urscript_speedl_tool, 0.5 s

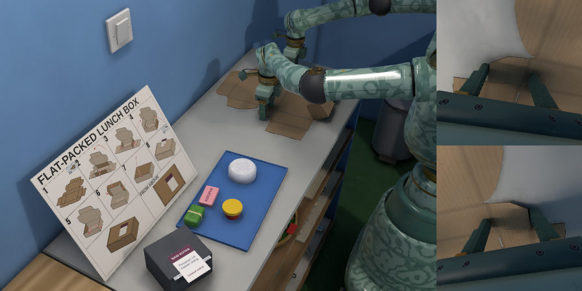R 271 956 1559, -2 100 -5, 42 6 91, 70. L 164 957 1328, 3 100 4, 42 -5 91, 70. Base. Camera 971, 0 64 77, 100 0 0

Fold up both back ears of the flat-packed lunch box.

speedl(in_tool([0.000, -0.037, -0.073, 0.28, -0.01, 0.01]), a=5) # right
rq_move(108) # right
speedl(in_tool([0.000, 0.036, -0.074, -0.28, 0.01, 0.00]), a=5) # left
rq_move(108) # left
set_base([0.000, 0.000, 0.000])
